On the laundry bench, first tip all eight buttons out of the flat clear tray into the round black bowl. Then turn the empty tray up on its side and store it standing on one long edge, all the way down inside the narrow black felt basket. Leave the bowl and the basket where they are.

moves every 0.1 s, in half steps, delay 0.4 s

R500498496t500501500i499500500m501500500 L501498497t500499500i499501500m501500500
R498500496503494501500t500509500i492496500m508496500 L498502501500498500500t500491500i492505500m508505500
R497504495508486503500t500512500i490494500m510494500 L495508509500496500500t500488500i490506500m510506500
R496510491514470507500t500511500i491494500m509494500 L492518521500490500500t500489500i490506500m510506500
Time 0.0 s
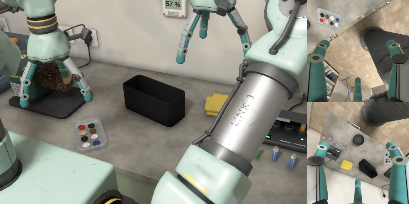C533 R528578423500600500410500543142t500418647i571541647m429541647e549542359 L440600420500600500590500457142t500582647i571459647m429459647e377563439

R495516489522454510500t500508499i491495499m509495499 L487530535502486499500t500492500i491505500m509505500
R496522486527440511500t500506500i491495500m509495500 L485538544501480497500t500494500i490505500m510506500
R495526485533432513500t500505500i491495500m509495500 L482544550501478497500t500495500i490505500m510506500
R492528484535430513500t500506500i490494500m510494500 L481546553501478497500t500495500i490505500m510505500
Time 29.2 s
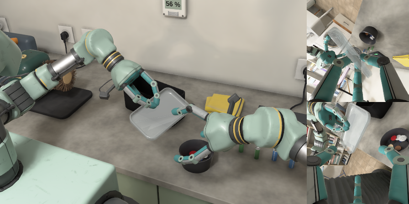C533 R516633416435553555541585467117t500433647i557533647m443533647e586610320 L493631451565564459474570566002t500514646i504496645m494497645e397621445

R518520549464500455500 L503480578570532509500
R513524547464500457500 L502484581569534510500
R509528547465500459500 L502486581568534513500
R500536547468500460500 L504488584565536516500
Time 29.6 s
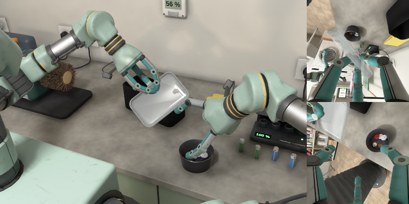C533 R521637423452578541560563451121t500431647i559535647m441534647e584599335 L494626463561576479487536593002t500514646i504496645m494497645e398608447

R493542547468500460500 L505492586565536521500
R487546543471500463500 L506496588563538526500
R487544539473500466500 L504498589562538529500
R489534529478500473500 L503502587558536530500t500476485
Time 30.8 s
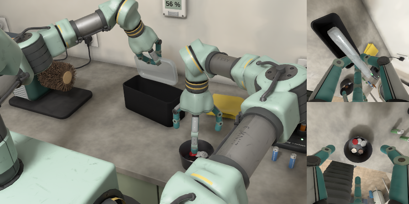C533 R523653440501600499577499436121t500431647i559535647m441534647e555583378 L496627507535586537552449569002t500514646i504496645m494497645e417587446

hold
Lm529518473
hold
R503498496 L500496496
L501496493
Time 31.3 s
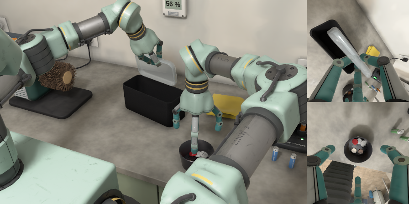C533 R523653440500600499577499436121t500431647i559535647m441534647e555583378 L496628509534585540555447565002t500514646i504496645m494497645e418588445

hold
hold
R498498496
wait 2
L498504496498502501500
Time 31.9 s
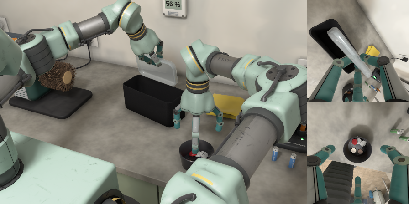C533 R524653440500600499577499436121t500431647i559535647m441534647e555583378 L496628508534585540555447565002t500514646i504496645m494497645e418588445

L498514496495504503500
L500532496489506505500
L500550496484508508500
L500566496482508508500
L500576496482508508500
L499582494486506509500
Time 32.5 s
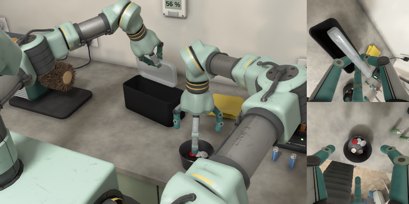C533 R524653440500600499577499436121t500431647i559535647m441534647e555583378 L496630508533586538556449565002t500514646i504496645m494497645e419589445

L497584495
L497578493496502502500i469515471
L496566495t501476485
L497548495t501476485
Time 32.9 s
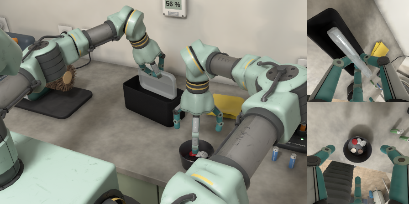C533 R524653440500600499577499436121t500431647i559535647m441534647e555583378 L497641508531591527561459567002t500514646i504496645m494497645e425593444

L497534495t501476485
L497518495t501476485
L497510495t501476485
Lt501476485
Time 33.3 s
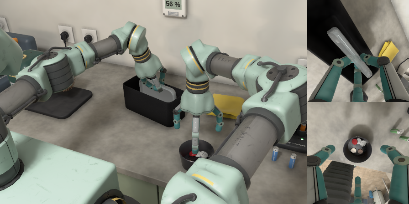C533 R524653440500600499577499436121t500431647i559535647m441534647e555583378 L497655508530592524563462568002t500514646i504496645m494497645e429600443

Lt501476485
Lt501476485
Lt501476485
Lt501476485
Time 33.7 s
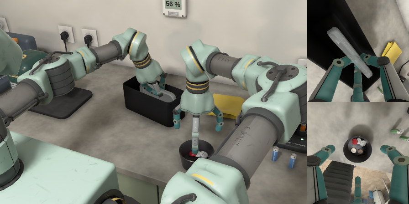C533 R524653440500600499577499436121t500431647i559535647m441534647e555583378 L497659508530592524563462568002t500514646i504496645m494497645e430603442

Lt501478487i471514475m527516476
Lt500490495i485507490m513508491
Lt500501500i500500501m500500501
Lt500502500i501499500m499499500
Lt500502500i502498500m498498500
Lt500503500i502498499m497498499
Lt500510500i512493500m489493500
L495496494t500508500i513494500
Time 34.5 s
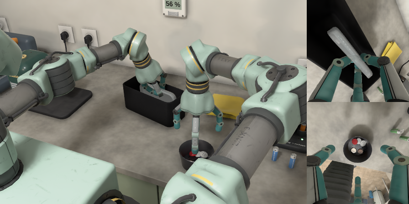C533 R524653440500600499577499436121t500431647i559535647m441534647e555583378 L497659508530592525563462568003t500516646i505496646m494497645e430603442

Lt500504500m490494501
Lt500499501
Lt500500501i505498501m495497501
L497496495t500501500
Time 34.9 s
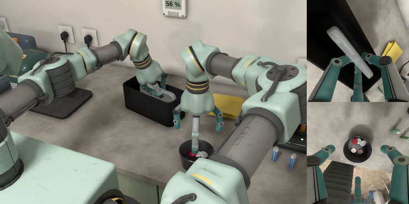C533 R524653440500600499577499436121t500431647i559535647m441534647e555583378 L497659508530592524563462568009t500519646i507494646m491495645e430603442

L497494495m498499500
L497492495t500503500i503498500m497498500
L497488493t500501500i502499500m499499500
L497488493t500503500i503498500m497498500
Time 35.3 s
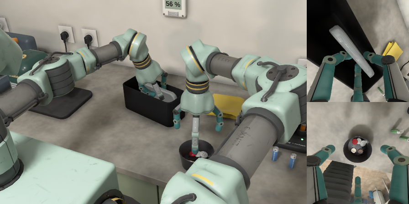C533 R524653440500600499577499436121t500431647i559535647m441534647e555583378 L497659508530592525563462568031t500524647i520488646m480489646e429603442

L497488493i502499500
L495488494
L496486491
L494484492
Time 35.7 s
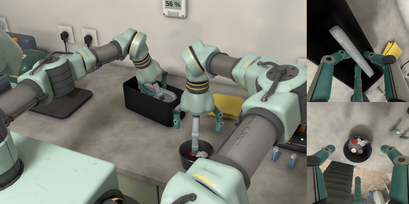C533 R524653440500600499577499436121t500431647i559535647m441534647e555583378 L497659508530592524563462568037t500526647i523487647m477487647e430603442

L493482490
L491478491
L492470488
L489458485
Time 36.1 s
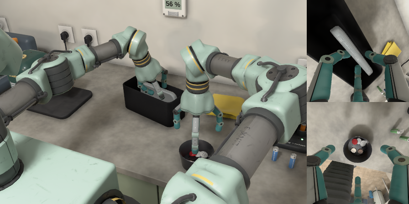C533 R524653440500600499577499436121t500431647i559535647m441534647e555583378 L496657508530592525563462568042t500529646i525486647m475486647e429602443

L487442482t500502500i502499500m499499500
L478422473t500510500i509495500m491495500
L471402463t500514500i512493500m488493500e453456509
L465394454
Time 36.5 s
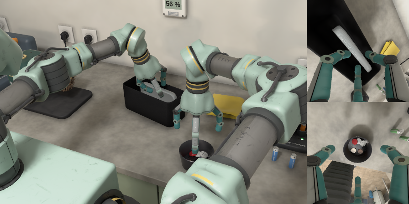C533 R524653440500600499577499436121t500431647i559535647m441534647e555583378 L496655507530592525563462568042t500529646i525486647m475485647e426600444

L464394455
L471416465
L482446475
L491476486
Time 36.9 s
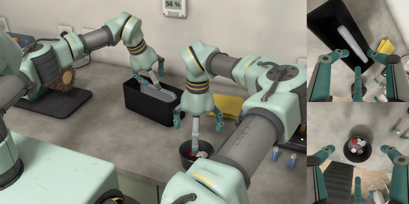C533 R524653440500600499577499436121t500431647i559535647m441534647e555583378 L493642504530592525563461568057t500537647i531482647m469482647e419594445

hold
hold
hold
hold
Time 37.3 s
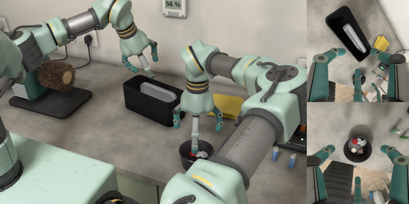C533 R523653440500600499577499436121t500431647i559535647m441534647e555583378 L488627498530592525563461568070t500543647i537479647m463479647e411586446

R498510496
R498526496
R500550496502502499500
R499564498503502501500
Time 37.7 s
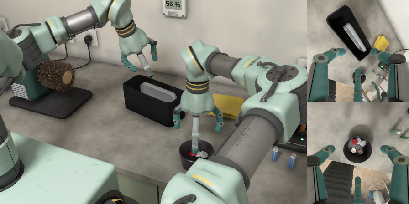C533 R524653440500600499577499436121t500431647i559535647m441534647e555583378 L488627497530592525563462568070t500543647i537479647m463478647e410585446

R501566497
R499560498
R498546496
R498536496t500505500i498498500m503498500
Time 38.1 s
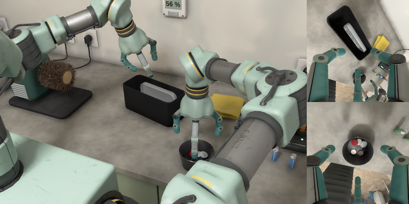C533 R523658440501600500577499436121t500431647i559535647m441534647e555586378 L487627497530592525563462568070t500543647i537479647m463478647e410585446

R498522496t500513500i491494500m510494500
hold
R499502498i491495500m510494500
Rt500504500i491495500m510494500
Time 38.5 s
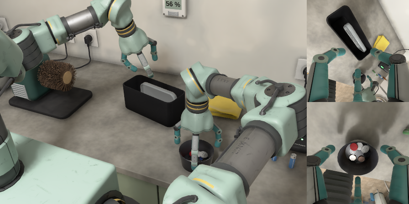C533 R523669440500600500577500436121t500431647i559535647m441534647e556593379 L488627497530592525563462568070t500543647i537479647m463478647e410585446

Rt500503500i491495500m504498500
Rt500505500i501500500m500501500
Rt500497500i497499500m504499500
Rt500501500i491495499m511494499
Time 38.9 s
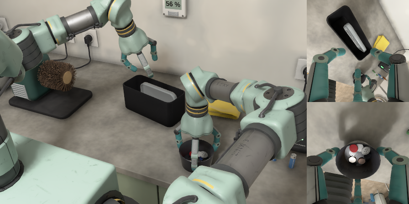C533 R523671440500600500576500436097t500444647i550529647m451528647e556595379 L488627497530592525563462568070t500543647i537479647m463478647e410585446

Rt500505500i484491498m517490498
Rt500508500
Ri485493499m515494499
hold
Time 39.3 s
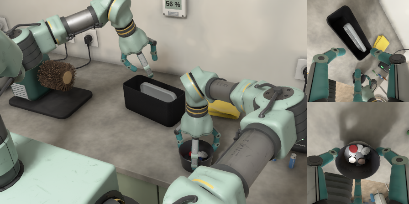C533 R523671440500600500577500436095t500444647i549528647m453527647e556595379 L488627497530592525563462568070t500543647i537479647m463478647e410585446

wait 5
R500492496
R499490494
R502488486
R503488479
R507490468
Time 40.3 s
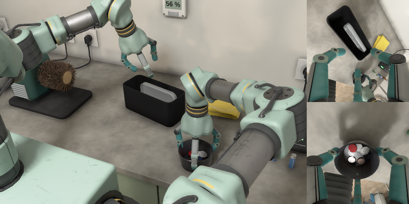C533 R523671440500600500577500436093t500443647i548526646m454525647e556595379 L488627497530592525563462568070t500543647i537479647m463478647e410585446

R510492460
R510496456
R510498456
R507502464
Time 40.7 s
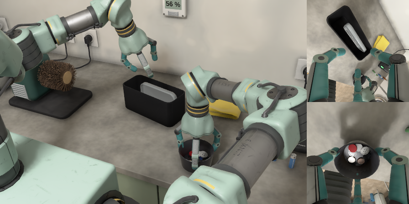C533 R524670438500600500577500436093t500443647i548526646m454525647e557594378 L488627497530592525563462568070t500543647i537479647m463478647e410585446

R507504472
R503504483
R502504490
R499502494
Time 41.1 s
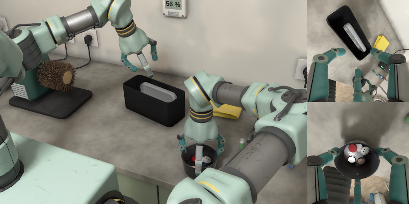C533 R525669431500600501577500436093t500443647i548526646m454525647e562593373 L488627497530592525563462568070t500543647i537479647m463478647e410585446

hold
hold
hold
Rt500506500i489495500m511495499
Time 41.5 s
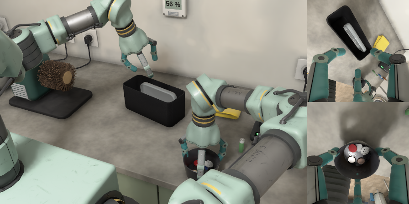C533 R526670428500600501576500436093t500443647i548526646m454525647e564593371 L488627497530592525563462568070t500543647i537479647m463478647e410585446

Rt500502500i496498500m504498500
Rt500499500i501500500m499500500
Rt500498500i502501500m498501500
Rt500496500i503502500m497502500
Rt500496500i503502500m497502500
Rt500489500i510506500m488508500
Rt500492500i508506500m490507500
hold
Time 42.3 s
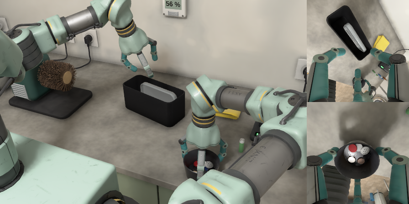C533 R526671428500600500577500436097t500442647i550527647m452526647e564594371 L488627497530592525563462568070t500543647i537479647m463478647e411585446

Rt500499500
hold
hold
Rt500498500i502502500m498502500
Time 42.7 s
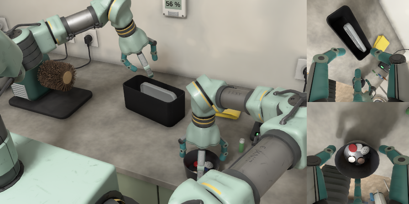C533 R526671428500600500577500436117t500432647i558533647m443533647e564594371 L488627497530592525563462568070t500543647i537479647m463478647e410585446

R499488498t500490500i510506500m490506500
R501478497t500490501i512507500m488507500
R502458495
R504440489t500494500
R510422480
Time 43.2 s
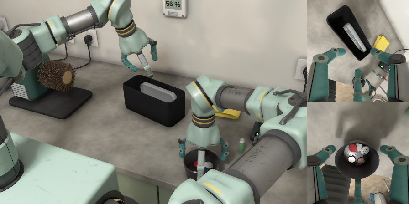C533 R526671428500600500577500436120t500431647i559534647m441534647e564594371 L488627497530592525563462568070t500543647i537479647m463478647e411585446

R518410467
R527402450t500500499
R536396439
R539396433
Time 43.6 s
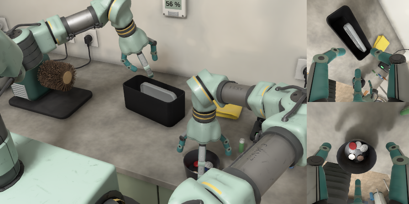C533 R527665428500600500577500436142t500420648i571541647m429541647e564590370 L488627497530592525563462568070t500543647i537479647m463478647e411585446

R538402436
R530420446
R522440461
R510466478
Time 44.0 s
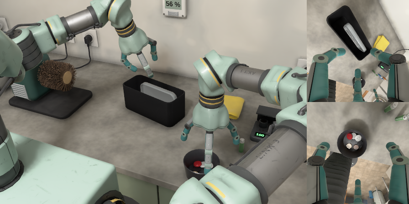C533 R531650421500600501577500436142t500418647i571541647m429541647e569580362 L488627497530592525563462568070t500543647i537479647m463478647e410585446

hold
R498494496
hold
hold
